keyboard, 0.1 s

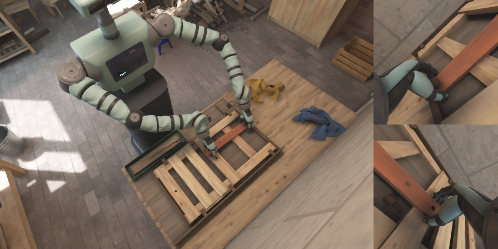R 45 1014 406, -10 99 -6, 61 1 -79, 41, tips 12 12 104, 20 66 105, 6 66 105. L 253 1046 567, -10 99 -7, -61 0 79, 41, tips 13 -12 105, 20 -66 106, 5 -66 106. Base. Camera 1085, -6 87 49, 100 7 0

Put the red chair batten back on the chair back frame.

R> x16 thumb 0 2 0 index 0 -2 0 middle 0 -2 0 L> x16
